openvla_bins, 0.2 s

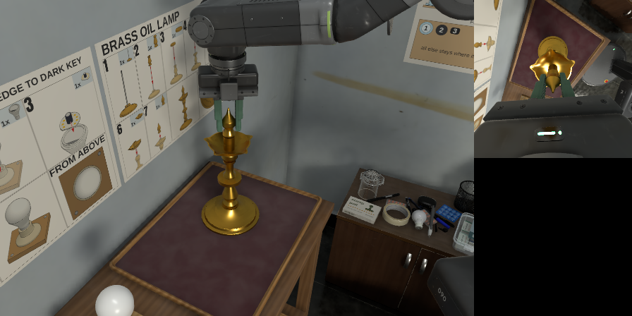R -17 -69 821, 0 81 59, 100 -4 5, 27. Camera 693, 0 -81 -59

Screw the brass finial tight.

128 128 128 129 196 178 0
